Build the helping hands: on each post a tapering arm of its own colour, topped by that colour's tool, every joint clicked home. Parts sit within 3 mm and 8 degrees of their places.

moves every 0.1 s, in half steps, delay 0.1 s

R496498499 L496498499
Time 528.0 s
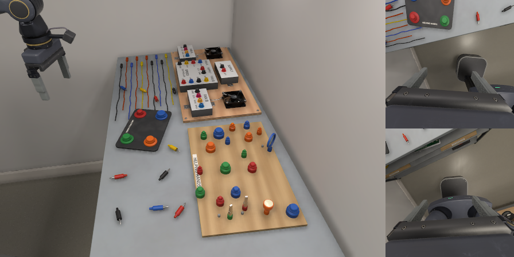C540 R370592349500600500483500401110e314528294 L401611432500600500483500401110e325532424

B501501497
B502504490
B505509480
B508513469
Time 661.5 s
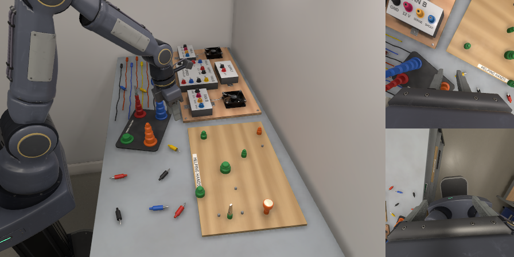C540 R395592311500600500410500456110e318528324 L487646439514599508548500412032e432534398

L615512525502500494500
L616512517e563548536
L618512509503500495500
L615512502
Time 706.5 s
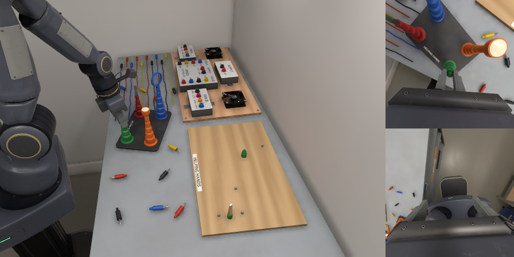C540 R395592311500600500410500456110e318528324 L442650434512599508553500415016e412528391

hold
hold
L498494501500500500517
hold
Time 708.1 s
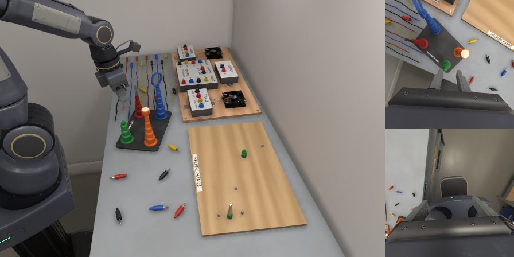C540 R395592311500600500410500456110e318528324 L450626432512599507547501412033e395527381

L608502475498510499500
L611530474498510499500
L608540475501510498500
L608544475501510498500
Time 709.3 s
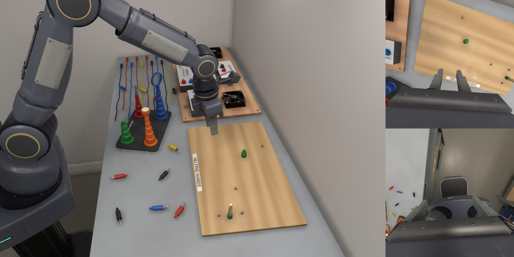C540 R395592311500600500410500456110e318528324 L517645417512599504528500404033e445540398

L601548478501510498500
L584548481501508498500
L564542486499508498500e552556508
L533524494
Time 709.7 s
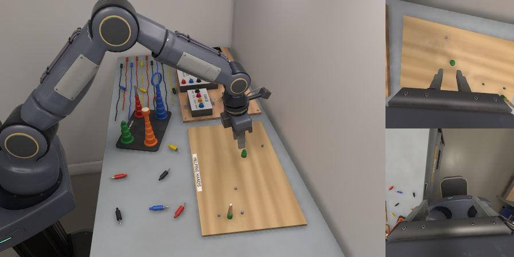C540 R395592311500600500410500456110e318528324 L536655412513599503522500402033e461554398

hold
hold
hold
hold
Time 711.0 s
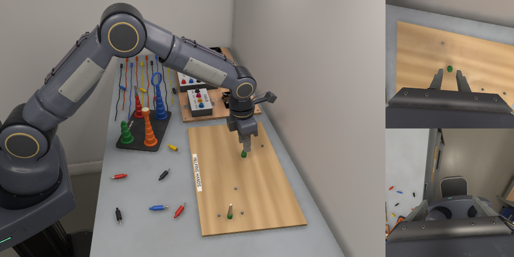C540 R395592311500600500410500456110e318528324 L539657412514599503520500402033e465558399

L496532501
L498528499
L498516499
hold
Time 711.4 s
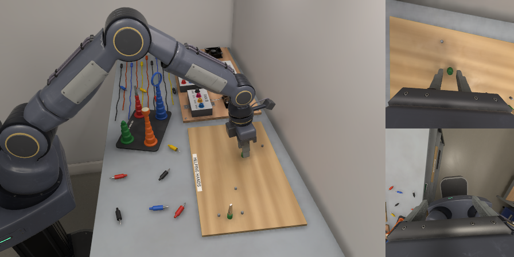C540 R395592311500600500410500456110e318528324 L539663412513599503520500402033e467560399

hold
L498498501
L498498501500500500468
hold
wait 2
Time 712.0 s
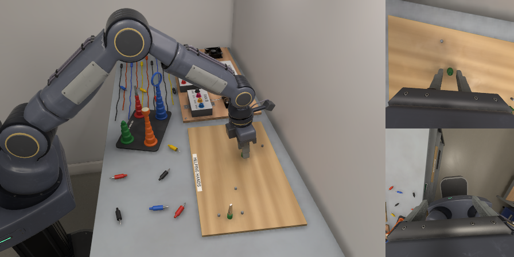C540 R395592311500600500410500456110e318528324 L539664412513599503520500402028e467561400

hold
hold
L497494503
L487478511
L473460524
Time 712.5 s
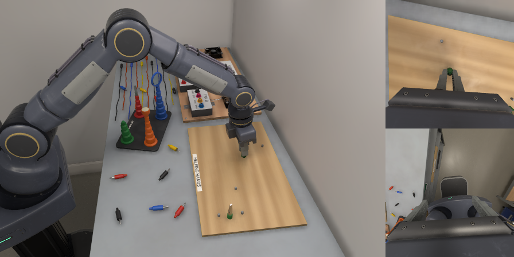C540 R395592311500600500410500456110e318528324 L539663412513599503520500402012e467561400

L449446544
L428446559
L416450573
L413456576
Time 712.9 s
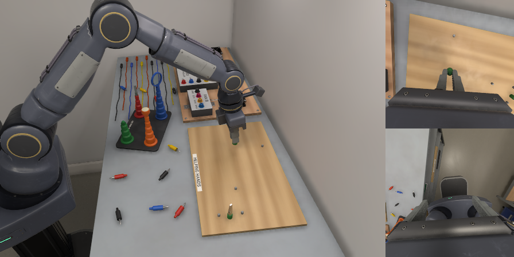C540 R395592311500600500410500456110e318528324 L530654420514599503520500402012e458552402

L414460574
L409460569
L405460561
L399458551
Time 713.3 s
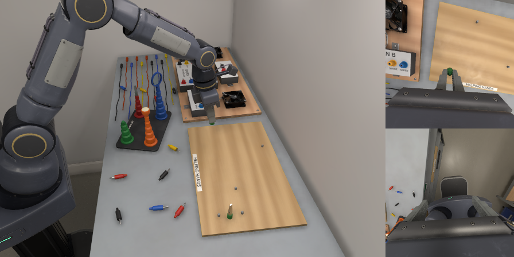C540 R395592311500600500410500456110e318528324 L512646435514599502520500402012e446543404

L392458539
L389458526
L389458511
L387460498
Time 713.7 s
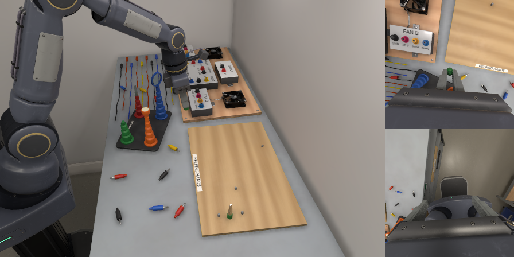C540 R395592311500600500410500456110e318528324 L491637444514599503520500402012e434535400

L386462486
L388464478
L386470471e431482432
L388482470e440490432
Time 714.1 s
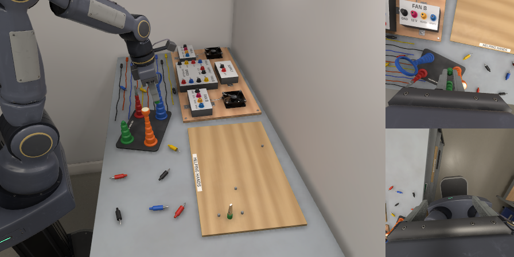C540 R395592311500600500410500456110e318528324 L467629442514599503520500402012e419528388

L392508469e453494446
L402534471e468496466
L434552482e497498497
L465556493
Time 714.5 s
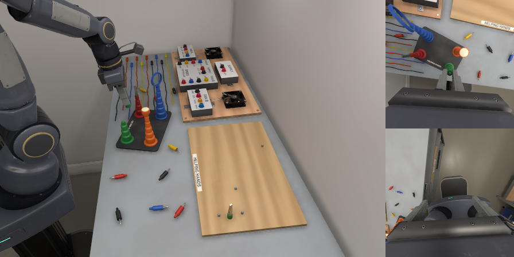C540 R395591311500600500410500456110e318528324 L446631435514599503520500402012e409527377

L488536499
hold
hold
hold
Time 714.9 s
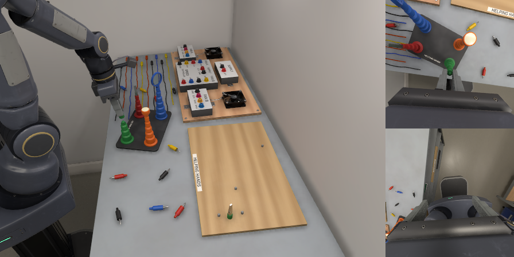C540 R395592311500600500410500456110e318528324 L441638434513599502520500402012e411527380

hold
L500500500
hold
L500500500
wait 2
L498510499
L498520499
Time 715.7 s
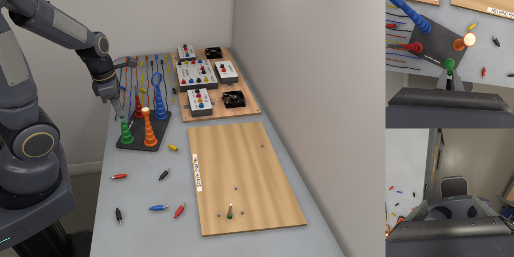C540 R395592311500600500410500456110e318528324 L442638434513599503520500402012e411527380

L498520499
L498514499
L498510499
L498512499
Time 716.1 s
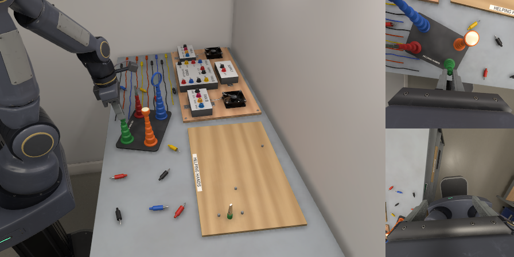C540 R395592311500600500410500456110e318528324 L442642434513599502520500402012e413527383

L498514499
L498516499
L498514499
L498518499
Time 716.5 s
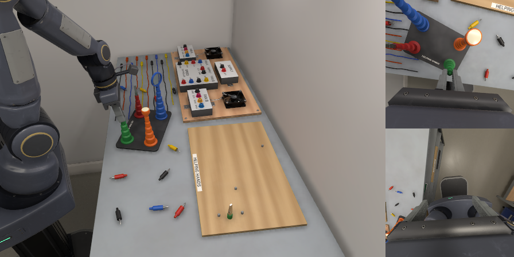C540 R395591311500600500410500456110e318528324 L442644434514599503520500402012e415528384

L498518499
hold
L500514500
L500508500
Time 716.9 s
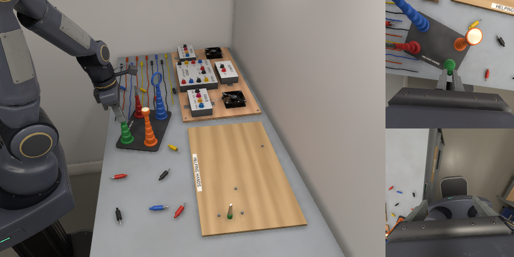C540 R395592311500600500410500456110e318528324 L442644434514599503520500402012e415528385

L498502499
L498494499
hold
hold
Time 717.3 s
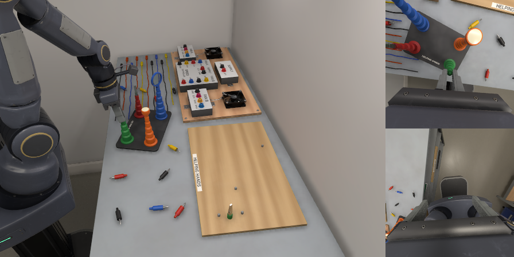C540 R395592311500600500410500456110e318528324 L442644434513599503520500402012e415528384

hold
L498494499501500498516
hold
hold
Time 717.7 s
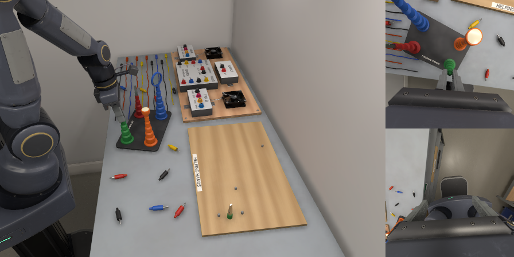C540 R395591311500600500410500456110e318528324 L442644434514599503520500402012e415528384

hold
hold
hold
L501496498
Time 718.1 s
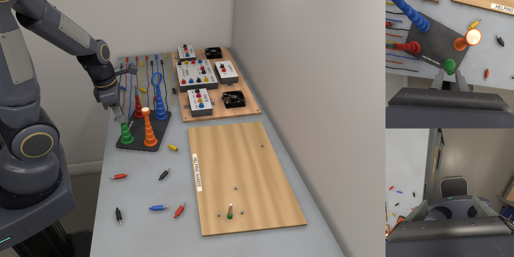C540 R395591311500600500410500456110e318528324 L442644434514599503520500402028e414527384

L505478491
L512460478500502500500
L530458452500506500500
L547468426500508500500e456500457
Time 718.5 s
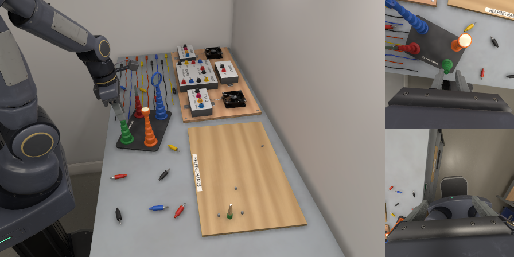C540 R395592311500600500410500456110e318528324 L444638431514599503519500402028e410527380

L558484410500510500500e465502468
L560498407500510500500e479502484
L563508403498510499500
L565514404498510499500
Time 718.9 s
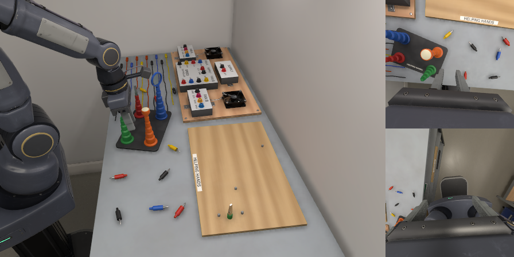C540 R395592311500600500410500456110e318528324 L456636413514599503513501401028e402527373

L571516407498510499500
L573516412498510499500
L579514414498510499500
L580514418499510498500e566506541
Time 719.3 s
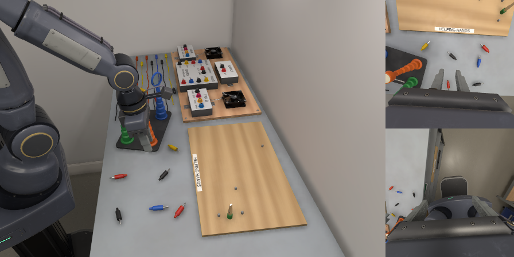C540 R395592311500600500410500456110e318528324 L471639394513599502506501400028e407527378

L583516421499510498500e579514561
L587516424498510499500
L591516431498510499500
L594514436499510498500
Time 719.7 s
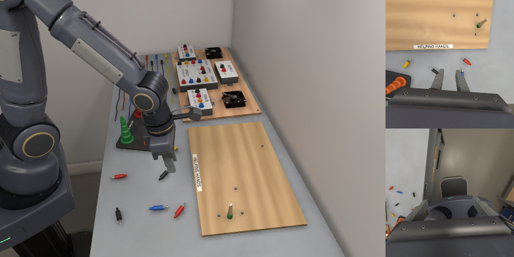C540 R395592311500600500410500456110e318528324 L488642378513599500498501400028e422530390

L596514437499510498500
L597516439501510498500
L594518445501508498500
L589520445500510500500
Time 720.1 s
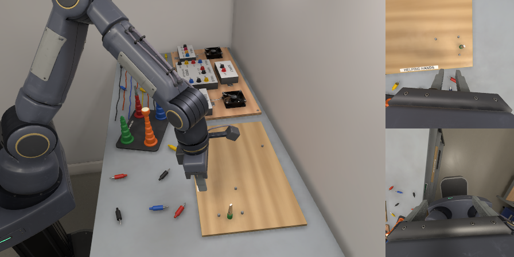C540 R395592311500600500410500456110e318528324 L508646366513599499491500400028e445543406

L572522455500508500500
L550522468501506498500
L525512484499504498500
hold
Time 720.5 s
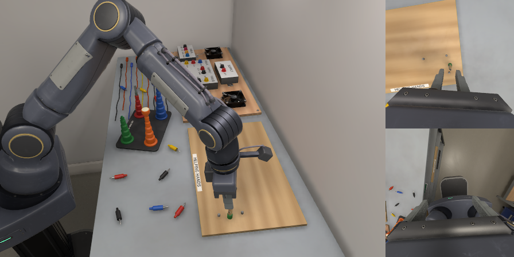C540 R395592311500600500410500456110e318528324 L522651357513599499486501401028e461556405

hold
hold
L498498501
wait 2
L497496503
hold
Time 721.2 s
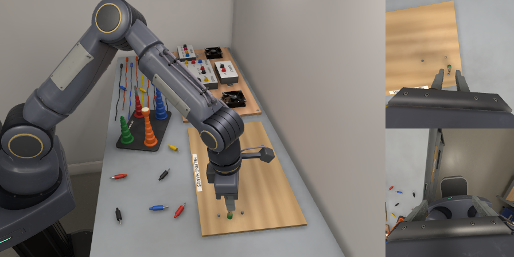C540 R395592311500600500410500456110e318528324 L523651357513599498486500401028e462557404

hold
hold
L496512499
L496526499
L496542501
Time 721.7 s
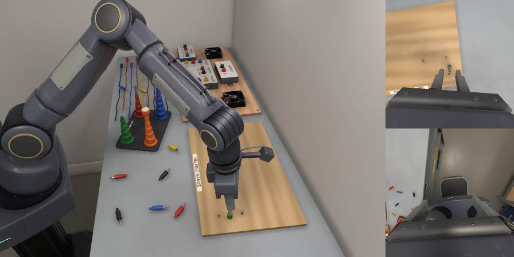C540 R395592311500600500410500456110e318528324 L522651357514599498486500401028e462557404

L498548501
L498546501
L498534499e516522502
L498518501
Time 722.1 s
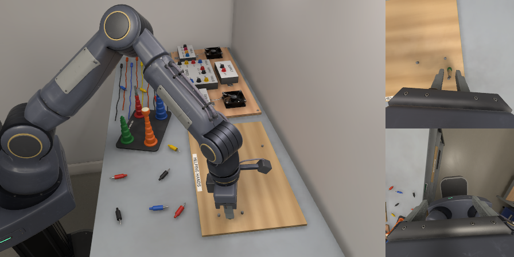C540 R395592311500600500410500456110e318528324 L522661357513599498486500401028e466561404

hold
hold
hold
L498498499500500500472
hold
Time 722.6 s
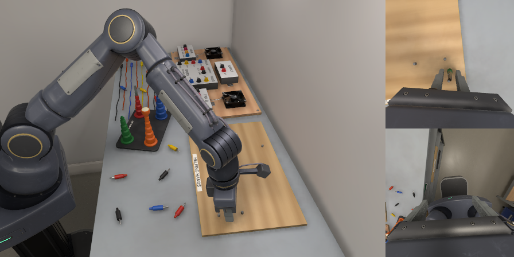C540 R395592311500600500410500456110e318528324 L522664357513599498486500401028e467563404

hold
hold
hold
hold
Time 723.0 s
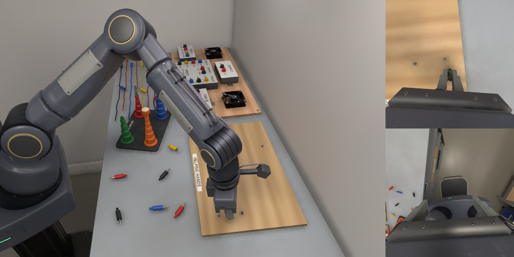C540 R395592311500600500410500456110e318528324 L522664357513599498486500401011e467563404

L492488506
L481470518
L462456533
L442452553
L428456568
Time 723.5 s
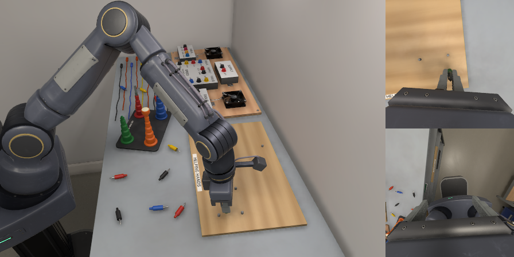C540 R395592311500600500410500456110e318528324 L519659360514599498486500401011e462558406

L421462576e411430515
L419468576e408434502
L417470577
L417472577
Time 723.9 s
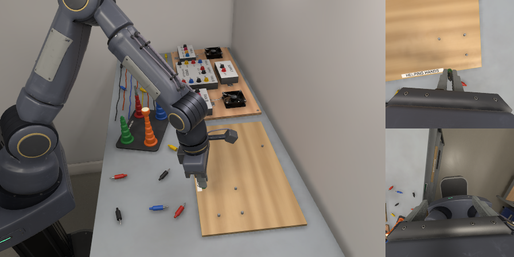C540 R395592311500600500410500456110e318528324 L504651375514599498486500401011e444543408

L417472579
L419472578e419454399
L418470579e426468412
L417468577e430478436
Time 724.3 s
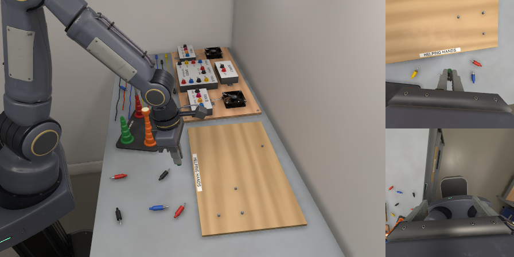C540 R395592311500600500410500456110e318528324 L487646391513599498486500401011e426531393

L415468578e440486445
L417472577
L417472577
L419474578
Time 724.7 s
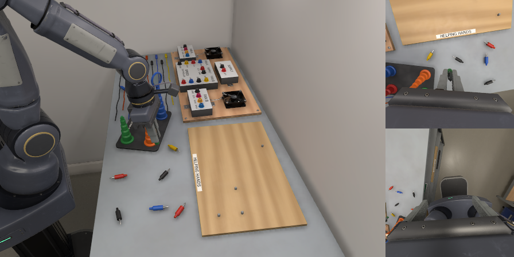C540 R395592311500600500410500456110e318528324 L471640407514599498486500401011e413527380

L417474579
L417476577
L417476577
L425484569
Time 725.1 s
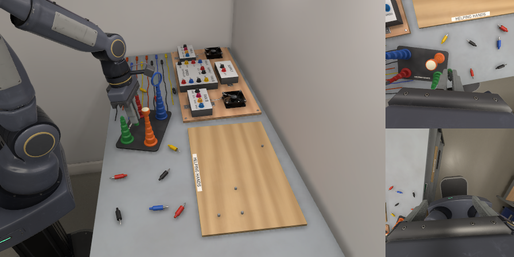C540 R395592311500600500410500456110e318528324 L454634422514599498486500401011e408527376

L441496557
L461504537
hold
hold
